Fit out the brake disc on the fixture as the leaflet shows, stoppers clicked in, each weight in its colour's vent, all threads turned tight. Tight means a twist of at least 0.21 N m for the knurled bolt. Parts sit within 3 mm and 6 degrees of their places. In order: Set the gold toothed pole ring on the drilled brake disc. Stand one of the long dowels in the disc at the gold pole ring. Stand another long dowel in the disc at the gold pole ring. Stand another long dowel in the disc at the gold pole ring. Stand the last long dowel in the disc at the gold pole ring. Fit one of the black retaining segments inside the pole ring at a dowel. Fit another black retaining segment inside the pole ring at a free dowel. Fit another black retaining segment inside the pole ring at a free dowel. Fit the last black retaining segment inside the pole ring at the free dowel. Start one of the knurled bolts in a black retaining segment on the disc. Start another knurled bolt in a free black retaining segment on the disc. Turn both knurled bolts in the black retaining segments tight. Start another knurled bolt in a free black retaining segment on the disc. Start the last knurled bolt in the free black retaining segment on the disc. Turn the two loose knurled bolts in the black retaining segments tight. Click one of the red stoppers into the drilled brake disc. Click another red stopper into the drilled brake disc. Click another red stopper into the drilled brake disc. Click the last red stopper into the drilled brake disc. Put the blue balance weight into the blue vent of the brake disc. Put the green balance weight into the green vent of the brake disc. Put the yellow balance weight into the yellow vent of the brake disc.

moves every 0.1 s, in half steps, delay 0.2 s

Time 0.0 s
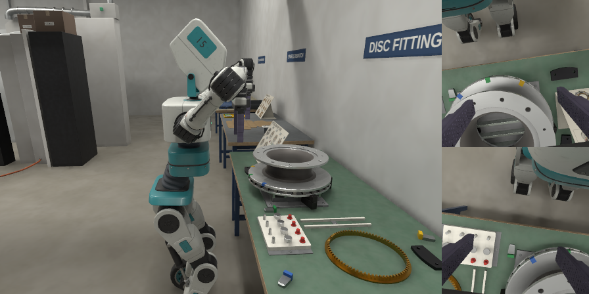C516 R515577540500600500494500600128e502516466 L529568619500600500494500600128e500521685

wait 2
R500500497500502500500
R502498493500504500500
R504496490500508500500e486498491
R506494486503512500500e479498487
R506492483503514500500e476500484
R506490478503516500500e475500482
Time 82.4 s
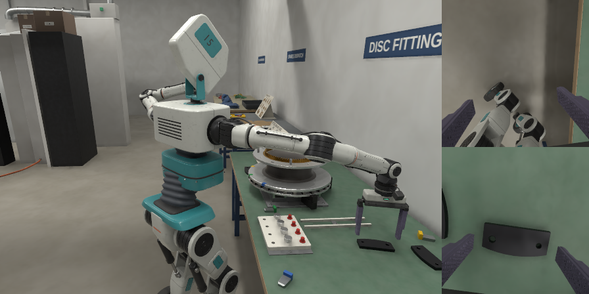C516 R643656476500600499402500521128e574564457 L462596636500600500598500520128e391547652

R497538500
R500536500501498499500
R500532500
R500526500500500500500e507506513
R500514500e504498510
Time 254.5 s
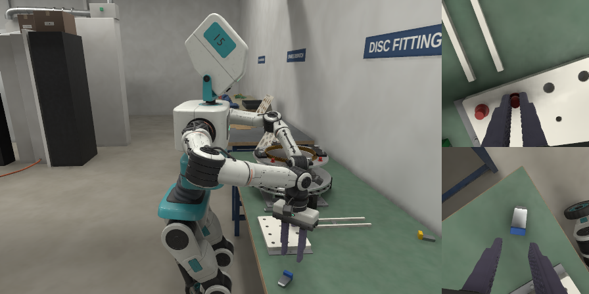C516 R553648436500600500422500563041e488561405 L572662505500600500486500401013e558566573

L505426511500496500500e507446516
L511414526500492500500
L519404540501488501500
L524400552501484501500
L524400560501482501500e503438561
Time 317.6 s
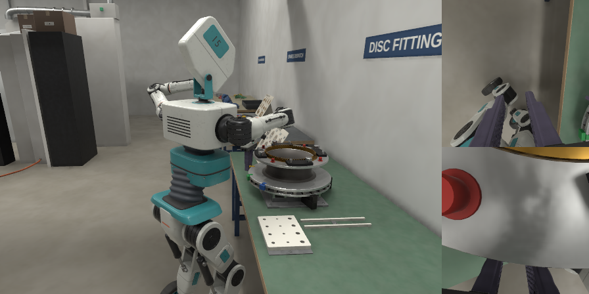C516 R536647627500600501451501413029e569560561 L471593637500600500597500524032e401538661

hold
R501500501
hold
R501500499500500500512
R501500499
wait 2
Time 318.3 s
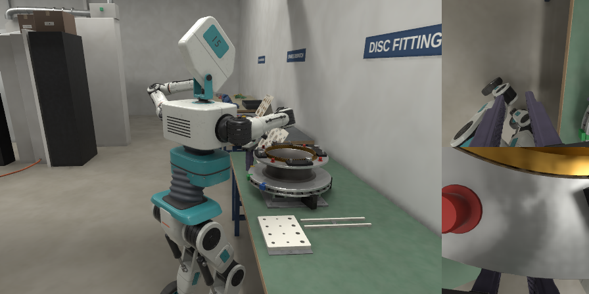C516 R537647626499600500451500413029e569560561 L471593637500600500597500524032e401538661

hold
hold
R496498501
R480492511
R463482522
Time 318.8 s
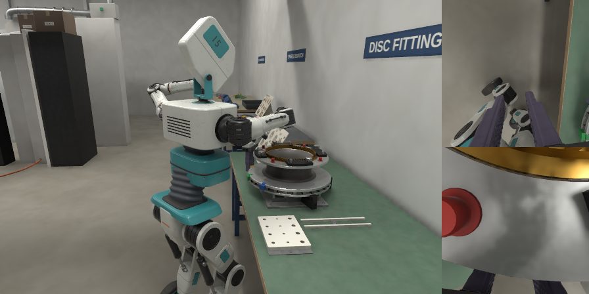C516 R537647626500600500451500413041e569560561 L471593637500600500597500524032e401538661

R456468526
R456456526
R454452524
R456452523
R464460520
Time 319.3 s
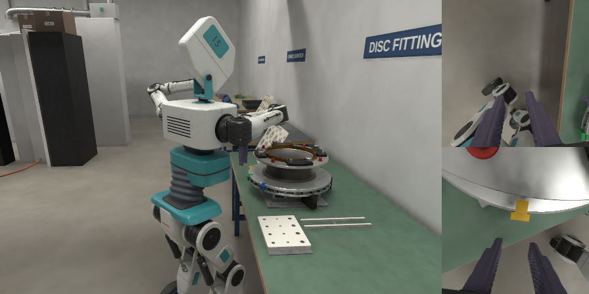C516 R527639632500600500451500413041e563557567 L471593637500600500597500524032e401538661

R474470516
R486484508
R494496503
hold
R500500500
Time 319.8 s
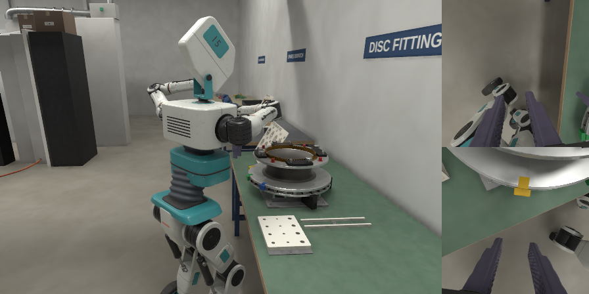C516 R519630636500600500451499413041e555553572 L471593637500600500597500524032e401538661

hold
hold
hold
hold
hold
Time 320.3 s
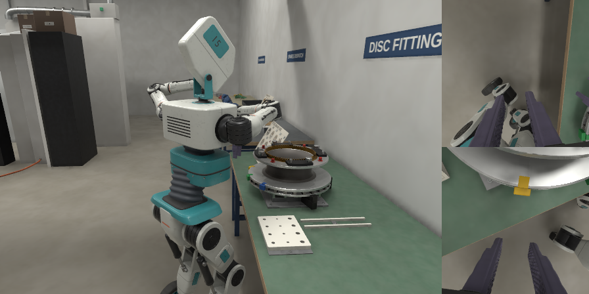C516 R519630636500600500451500413041e556553572 L471593637500600500597500524032e401538661

hold
hold
